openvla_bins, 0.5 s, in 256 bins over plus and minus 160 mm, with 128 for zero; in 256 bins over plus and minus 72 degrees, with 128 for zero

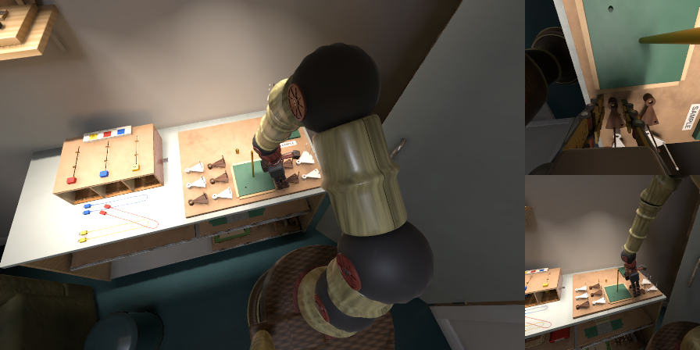R 79 22 943, 25 44 86, -18 -86 49, 34. Camera 875, 0 -50 -86

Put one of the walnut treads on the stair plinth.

128 128 128 128 128 128 1
